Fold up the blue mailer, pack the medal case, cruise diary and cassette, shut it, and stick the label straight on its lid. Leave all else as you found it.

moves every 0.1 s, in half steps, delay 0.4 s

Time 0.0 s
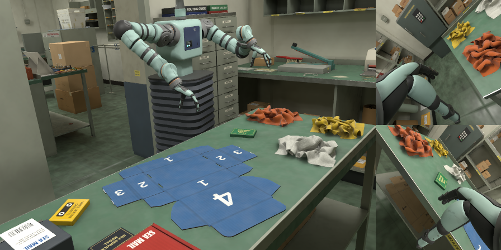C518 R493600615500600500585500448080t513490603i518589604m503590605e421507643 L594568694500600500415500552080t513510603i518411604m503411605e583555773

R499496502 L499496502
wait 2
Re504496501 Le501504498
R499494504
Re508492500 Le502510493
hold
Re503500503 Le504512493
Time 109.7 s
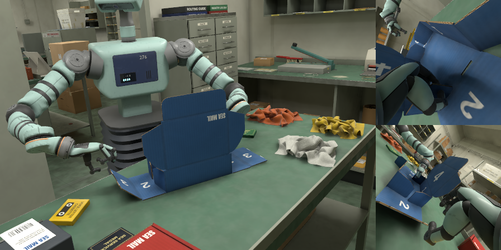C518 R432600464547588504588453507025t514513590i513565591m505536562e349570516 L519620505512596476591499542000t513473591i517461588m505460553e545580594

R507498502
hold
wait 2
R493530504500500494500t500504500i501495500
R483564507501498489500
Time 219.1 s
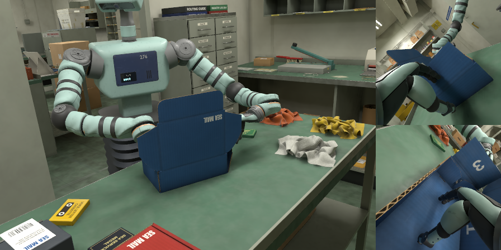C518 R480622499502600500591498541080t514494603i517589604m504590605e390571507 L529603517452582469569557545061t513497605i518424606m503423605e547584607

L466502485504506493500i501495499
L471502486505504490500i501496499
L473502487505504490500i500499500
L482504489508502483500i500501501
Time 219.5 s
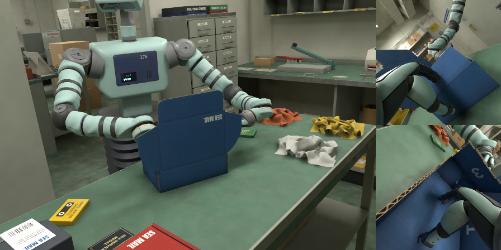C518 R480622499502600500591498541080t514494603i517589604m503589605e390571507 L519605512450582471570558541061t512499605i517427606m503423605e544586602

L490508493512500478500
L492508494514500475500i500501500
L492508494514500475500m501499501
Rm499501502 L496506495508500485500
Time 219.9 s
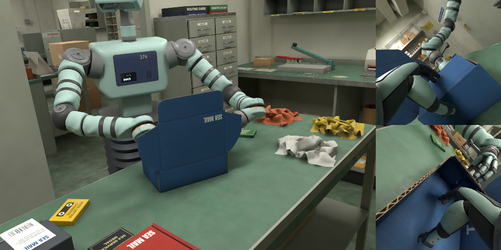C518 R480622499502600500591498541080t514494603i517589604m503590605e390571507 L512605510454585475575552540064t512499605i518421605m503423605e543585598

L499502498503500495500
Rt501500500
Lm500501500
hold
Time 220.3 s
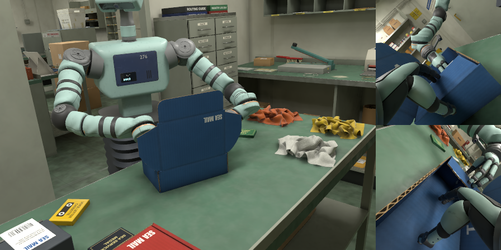C518 R480622499502600500591498541080t514494603i517589604m503590605e390571507 L511607509468593483582536543063t513499605i518423605m503423605e545581595

hold
Lm500502500
hold
Rm498500501
hold
Lm499502499
hold
Lm499503499
hold
Lm500502500
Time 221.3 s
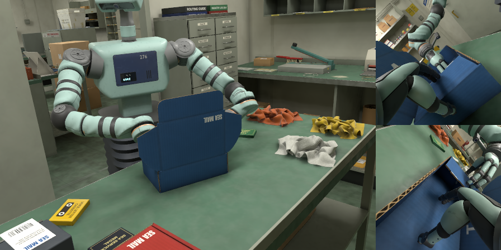C518 R480622499503600500591498541080t514494603i517589604m504590605e390571507 L510608508472595485584532544064t513499605i518422605m504422606e545580594

Lm500502501
hold
hold
hold
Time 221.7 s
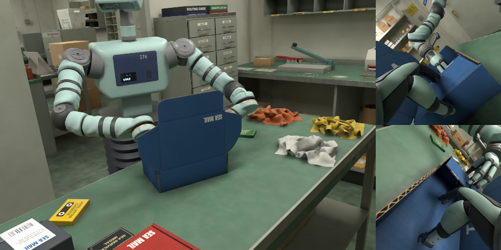C518 R480622499502600500591498541080t514494603i517589604m503590605e390571507 L510608509472595485584532544064t513499605i518422605m503423604e545580594

hold
Lm501501500
hold
hold
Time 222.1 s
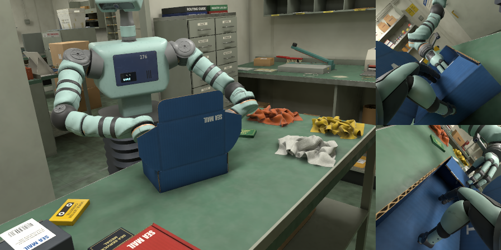C518 R480622499502600500591498541080t514494603i517589604m503590605e390571507 L510608509472595485584532544063t513499605i518422605m503423605e545580594

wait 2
Lm500500501
hold
Rm498500501
Lm500501500
hold
Lm500501499
hold
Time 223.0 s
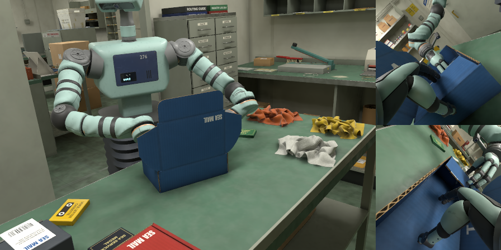C518 R480622499502600500591498541080t514494603i517589604m503590605e390571507 L511608508472595485584532544064t513499605i518422605m504422606e545580594

hold
hold
Lm500502500
hold
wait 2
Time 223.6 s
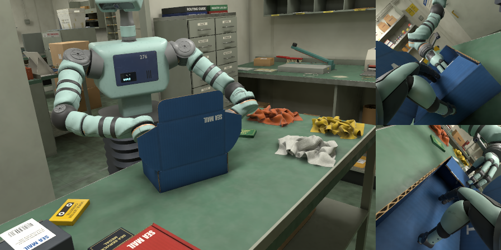C518 R480622499502600500591498541080t514494602i517589604m503590605e390571507 L510608508472595485584532544064t513499605i518422605m504422605e545580594

hold
Rt502500500
hold
Rm499499501
hold
hold
Lm500502501
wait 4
Rm498499502
hold
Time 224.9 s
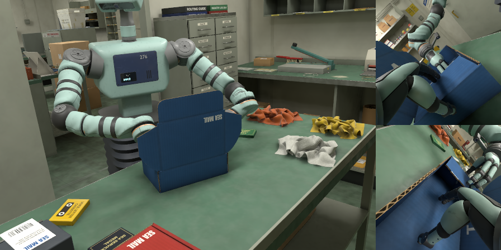C518 R480623499502600500591498541080t514494602i517589604m504590605e390571507 L511608508472595485584532544064t513499605i518422605m504423605e545580594

Lm500501499
hold
L502500499501500498500t500498500i500503500m500503499
L499504498505500490500t500495500i500506500m500505500
L496508499511500480500i500506500
L498508499512500478500t500495500i500506500m500505500
L499508498512500476500t500501500i500506500m500505500
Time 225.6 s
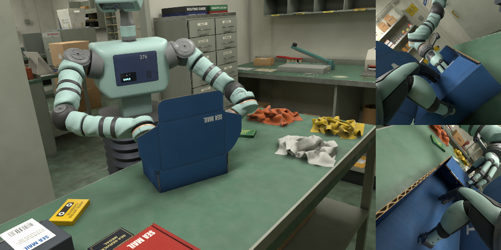C518 R480623499502600500591498541080t514494602i517589604m503590605e390571507 L511608508472595485584532544063t513499605i518422605m504423605e545580594

Rm498499502 L500510500514500475500i500506500m500505500
L502510499514500477500i500506500
L504510499511500480500m500505500
L504512501509500481500t500499500i500501500m500500501
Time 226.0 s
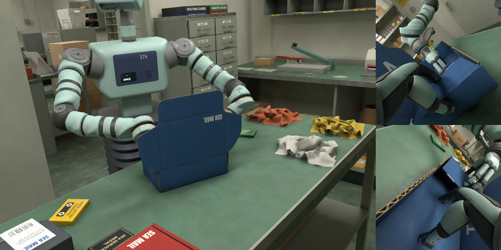C518 R480623499502600500591498541080t514494602i517589604m503590605e390571507 L510609509484598491587518546055t512495604i518428605m504426605e546577592

L505512503504500484500t501492500i500504500m500502500
L505510503499500488500
L506510505493500490500t500493500i500505500m500503500
L506510505487502491500t500494500i500506500m500504500
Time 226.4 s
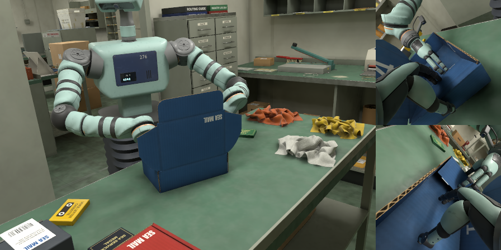C518 R480622499502600500591498541080t514494602i517589604m503590605e390571507 L511612509501600501589499547053t512497605i518432605m504429605e547573587

L506508507481504491500t500495500i500507500m500504500
L506508507475502493500t500495499i500507499m500504499
L507508508472502496500t500495499i500507499m500504499
L509508508469502501500t500496499i500507499m500504499
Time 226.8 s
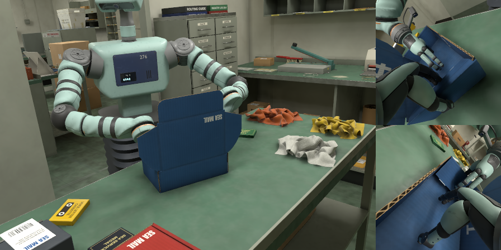C518 R480622499502600500591498541080t514494602i517589604m503590605e390571507 L512614510512599500588490547044t513490605i518434605m503431605e547572588

L513510509470502498500t500497500m500503500
L515510508474500495500t500497500i500507499m500503500
L512506505484500494500t500497500
L507504502495500497500t500497500i499508499m500502500
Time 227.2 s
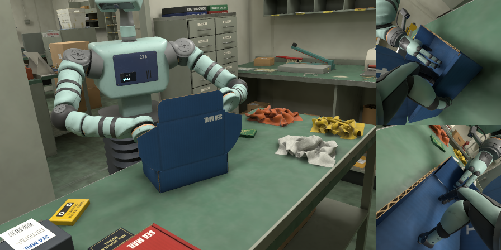C518 R480622499502600500591498541080t514494602i517589604m503590605e390571507 L513616510517597482588493547034t513484604i518438605m504436605e548577596

Rm499498502 L506504500t500496500i499509499m500503500
Lt500496499i499510498
Lt500496499i500510498m500503499
Lt500496499i500511498m500503499
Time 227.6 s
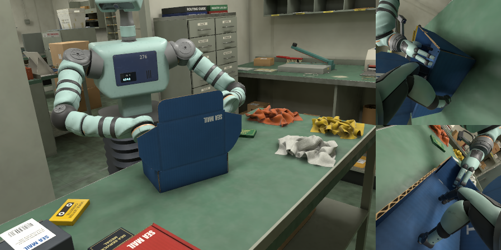C518 R480622499502600500591498541080t514495602i517589604m503590605e390571507 L515617511519591464588500547029t513480604i518438605m504439605e548582605

Lt500496499i500511498m500504499
Lt500496499i500512497
Lt500496499i500513497
Rm499497501 Lt500496499m500504499
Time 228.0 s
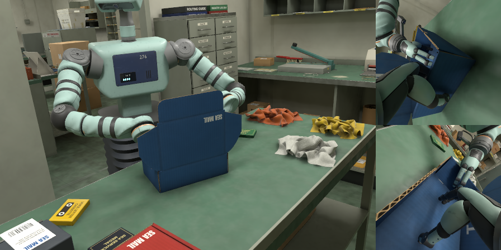C518 R480622499503600500591498541080t514495602i517589604m503590605e390571507 L514617511519591464589500547024t513476603i517439605m503439605e548583605

Lt500495499i500514497
Lt501494498m500505498
Lt501494498i499515497
Lt501493498i499516496
Rm499496502 Lt501492497i499517495m501505498
Lt501491497m501506499
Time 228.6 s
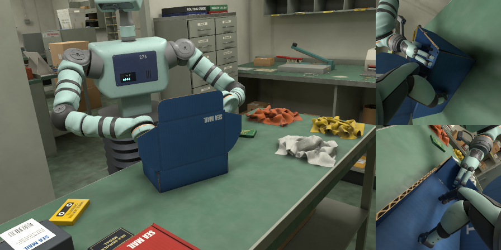C518 R480622499502600500591498541080t514495602i517589604m503590605e390571507 L514617511519591464589500547020t513473602i518440605m503440605e548583605

Lt501490497i500518495
Lt501489496m500506498
Lt501488495i499519494
Lt501487495m500507498
Lt501486495i499520494m500507498
Lt502486494i500521493
Rm500495502 Lt502485493m500508497
Lt502484493i500522492
Lt502483493i499523492m500509497
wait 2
Lt502482492
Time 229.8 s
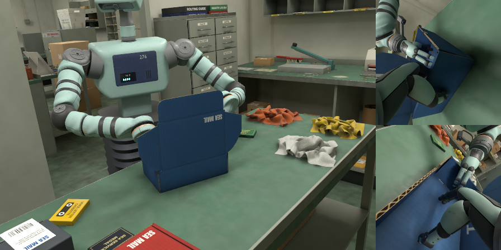C518 R480623499502600500591498541080t514495602i517589604m503590605e390571507 L514617511518591464589501546018t514471602i518441605m503441605e548583605

hold
hold
Rm499494503
hold
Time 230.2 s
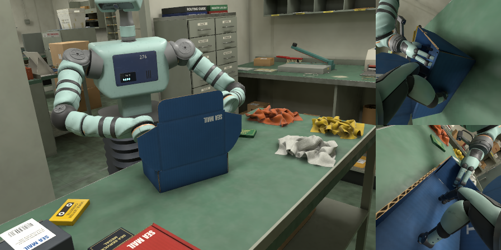C518 R480623499502600500591498541080t514495602i517589604m504590605e390571507 L514617511518591464589501546017t513471602i516441605m503441604e548583605

hold
Rm499494502 L511504501493498510500
L511504503483498521500
L511504503480498525500
L509502504479498523500
L507502502487498514500t504480492i500525491m501513496
L504500499m501513496
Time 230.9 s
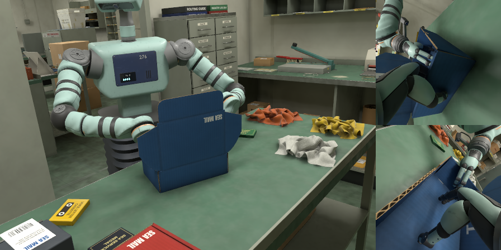C518 R480622499503600500591497541080t514494602i517589604m504590605e390571507 L514617512513591460588508546017t513471602i516441605m503441604e547584607

hold
Lt503481492i497518493m500510497
Lt503480491
hold
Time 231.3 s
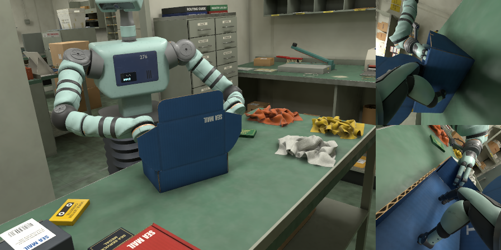C518 R480622499503600500591497541080t514494602i517589604m504589605e390571507 L515618512502586450586524545005t513466600i519450604m503447604e545588614

Rm499496502
Lt506480490i503519491
hold
hold
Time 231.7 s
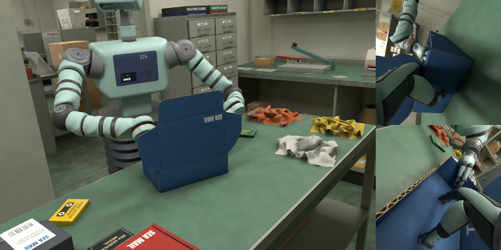C518 R480622499503600500591497541080t514494602i517589604m503589605e390571507 L515618512502586450586524545004t511466601i513451605m503449604e545588614

hold
hold
hold
hold
Rm499497502
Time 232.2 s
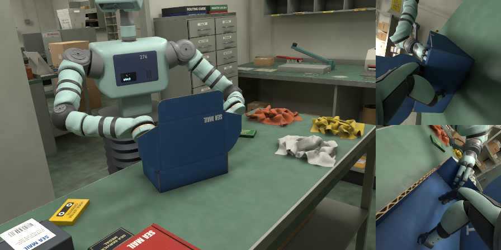C518 R480622499503600500591497541080t514494602i517589604m503589605e390571507 L515617512502586450586524545003t513467601i519452605m504449604e545588614

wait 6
Lt506480490m501510495
hold
hold
hold
hold
Rm500498502
hold
hold
Rm499498501
hold
hold
L499502498507500490500
L499502496512500478500
L497502497516500475500
L497502497517500474500
L499504496517500474500
Rm499498502 L499504496514500477500
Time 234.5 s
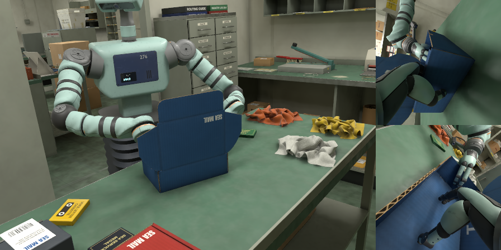C518 R480623499502600500591498541080t514494602i517589604m504590605e390571507 L515617512507588453587518546003t513467601i519452605m504449604e546587613

L502504499501500498500t505478489m500507497e496506499
L504504501489500520500
L507504502484500530500
L507504502482500532500
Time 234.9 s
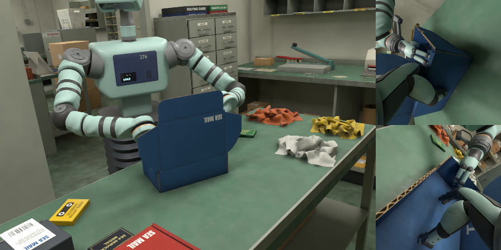C518 R480623499502600500591498541080t514494602i517589604m503590605e390571507 L515617512524590463588495547004t514468602i519452605m504451603e548583606

Rm499497503 L506504500482500532500
L506504500484500530500
L504502499489498518500
L501502498496498507500
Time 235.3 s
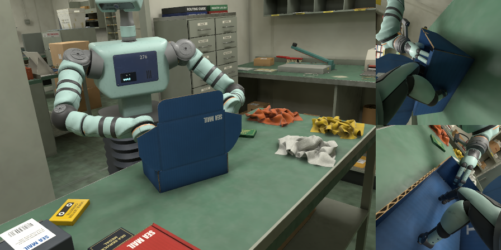C518 R480623499502600500591498541080t514494602i517589604m503590605e390571507 L515617512512589455588512546004t514468602i519452605m504450604e547585609

L501502498
hold
Rm499498501 Lt506480490m500510495
hold
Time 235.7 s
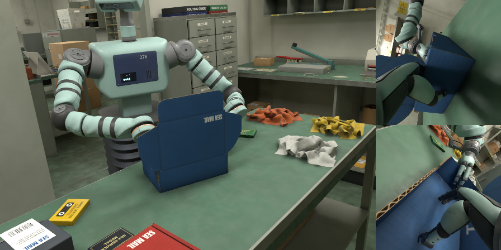C518 R480622499503600500591497541080t514494602i517589604m503590606e390571507 L515617512497585447584530544004t513467601i519452605m504449605e545589615

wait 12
Lt507480490i498519490
Rm499497501
hold
hold
Rt503500501 L501502498498500494500t507486494i500515493m501509495
L499504498495498483500t507489496i500513495m501508496
L499506498493496477500t507492497i499511495m501507496
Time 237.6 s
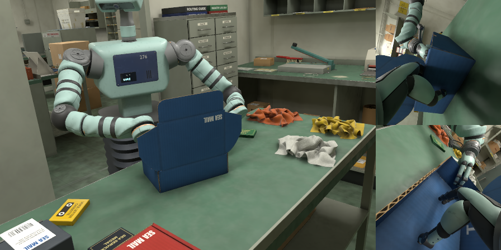C518 R480623499502600500591498541080t514494602i517589604m503590605e390571507 L515617512497585447584531544004t513467601i517452605m503449605e545589615

Rm500498502 L499508498493496477500t506494498m500506497
L499510498493496475500t505495499i499510496
L499510498493496475500t504496499i500508497m500505498
Rt503500500 L502514499494496481500t503494498m500504498
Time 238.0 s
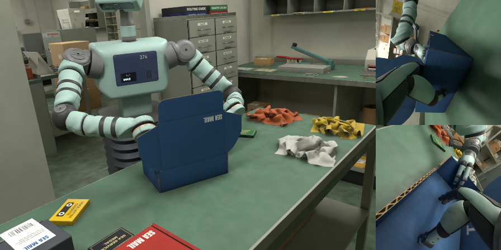C518 R480623499502600500591498541080t514494603i517589604m503589605e390571507 L515617512505583445586524545004t514467602i519452605m504449604e545589615

L504520499497498490500i500507498m500503499
L504526499499500496500t502494498
Rm500497503 L504530499497500497500t498494498m500502500
L504532499
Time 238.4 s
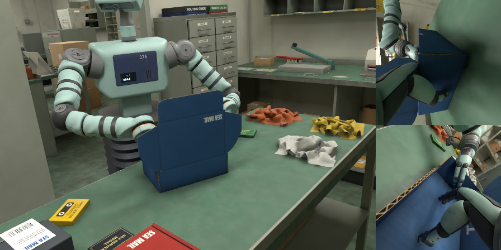C518 R480622499502600500591498541080t514494603i517589604m503590605e391571507 L515618512521578441588511546006t516469603i517452604m503450604e543591616

Lt499492498i500509497m501503499
hold
hold
Rm501497501 L508528498
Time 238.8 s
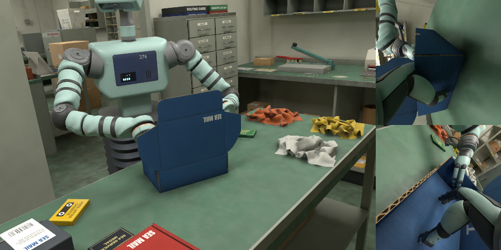C518 R480622499502600500591498541080t513495603i517589604m503590605e391571507 L515619512523577441588510547006t514470602i518452605m503450604e542591616

hold
Rm501496501
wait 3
Rm502496501
hold
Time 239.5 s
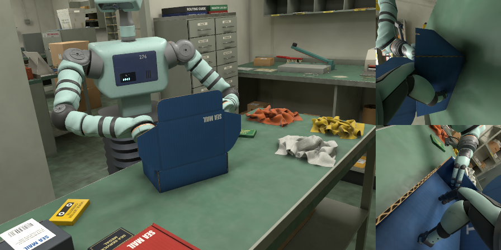C518 R480622499502600500591498540080t514494603i517589604m503590605e390571507 L514619512523579442588509547005t512470603i518453605m504451604e542591616

hold
hold
Rm502495502
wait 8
Rm502494503
hold
hold
Rm502494502
hold
hold
hold
hold
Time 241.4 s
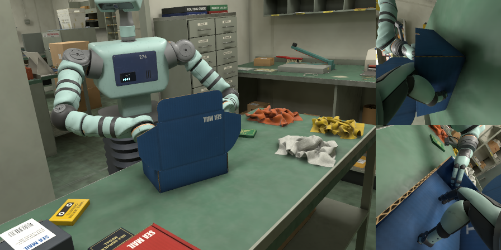C518 R480622499502600500592498540080t514494603i517589604m503590605e390571507 L514619512523579442588509547005t512470603i518453605m504451604e542591616

hold
hold
hold
hold
Rm502493501
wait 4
Rm502493502
hold
hold
hold
Rm502493503
hold
hold
Rt502500500
hold
hold
hold
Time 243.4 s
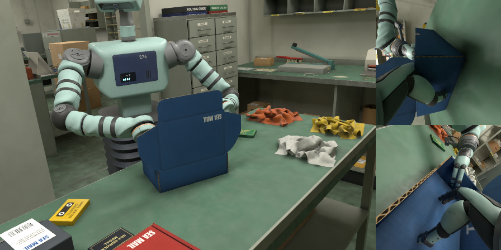C518 R480622499502600500592498540080t514494603i517589604m503590605e390571507 L514619512523579442588509547005t512470603i518453605m504451604e542591616

hold
hold
hold
Rm502492502
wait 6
Rm502492501
hold
hold
Rm502492502
hold
hold
hold
hold
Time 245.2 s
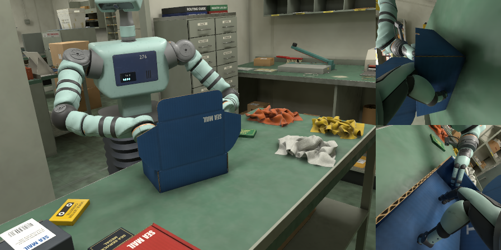C518 R480623499502600500592498540080t514494603i517589604m503590605e391571507 L514619512523579442588509547005t512470603i518453605m504451604e542591616

hold
Rt501501500m502492503
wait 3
R498482499m502491502 L508526498t501495498i499506498
R498442501 L508522498t500498500i500502500m500501500
R501410502t499497501m500499500 L506520498t500501500i500499500m500499500
R495404506t498496501m499506499 L506518498t500501500i500499500m500498500
R481406507502502499500m498507498 L506516498t500502500i500498500m500497500
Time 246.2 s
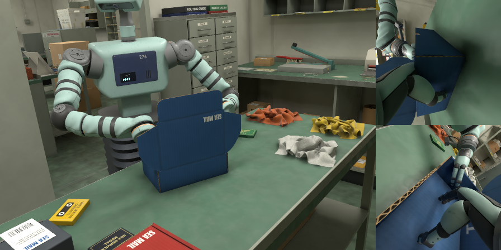C518 R479622499502600500592498540080t514494603i517589604m504590606e390571507 L514619512523579442588509547005t512470603i518453605m504451604e542591616

R462414505503508497500t499498500 L504510499495502497500t500503500i500498500m500497500
R435438485507514496500 L501492504508502498500t500507500i500491499m500494500e502496491
R415462466508520493500 L496470507520502498500t500513501i500485500m500488501
R406478456508524491500 L492450509528500502500t500515501i500484500m500486501
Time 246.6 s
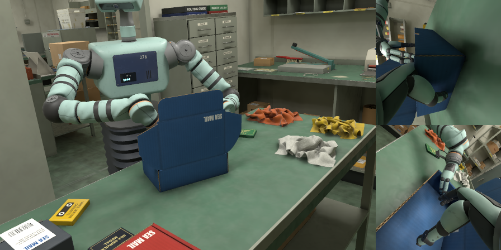C518 R478603500501600500592499540080t514491604i517589604m505586607e387562503 L515619512523578442588509547008t512471603i518451605m504449604e542591616

R402486456508524491500 L491444511529500506500i499489500
R404486455510524491500 L493444510530500510500
R411488459508522491500 L497442511529500514500
R447494476505512496500 L500444515528496517500
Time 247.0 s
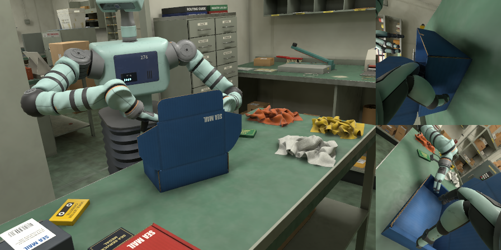C518 R463591495506600503596494528080t513490603i517589604m503589605e371555501 L515615513522585452588504547026t512480604i519441605m504441605e544589613

R485500492502504499500 L503446518526490517500
L512450521522484519500
L519456524519480522500
L528466523513480523500
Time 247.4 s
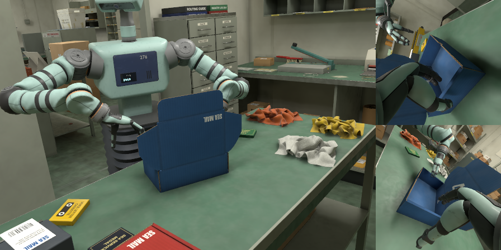C518 R444589485513599508598486511080t513490603i517589604m503589605e351553507 L513603516514595472588501548043t512489604i518433605m504433605e552577605

L537474519511480524500
L546480516511480524500e508496527
R499498502 L548484513509480522500
L529492508504488513500
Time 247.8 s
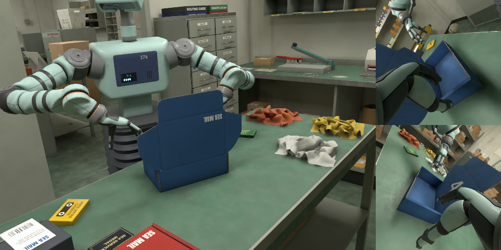C518 R444589485513599508598486510080t513490603i517589604m503589605e349553508 L516593521502599489580505559043t512489604i518433605m504433605e557567604

hold
L498498501500500500500
L498498501
hold
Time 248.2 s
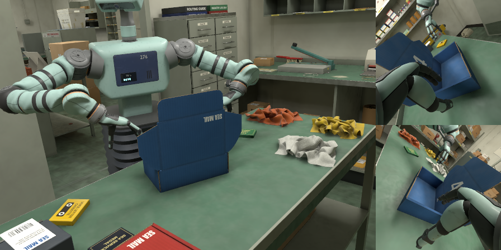C518 R443589485513599508598486510080t513490603i517589604m503589605e349553508 L525589524486599495569514571043t512489604i518433605m504433605e560565611

hold
R501498502 L497498505
R501500504
hold
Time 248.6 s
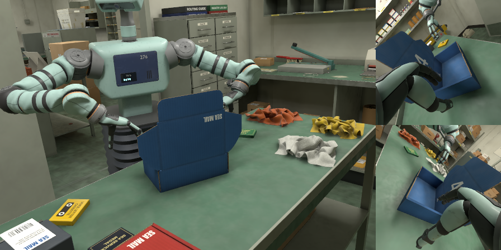C518 R443589485513599508598486510080t513490603i517589604m503589605e349553508 L525589524485599495569514571043t512489604i518433605m504433605e560565611

L499498502
hold
hold
L499498502 B501499505
B504496519
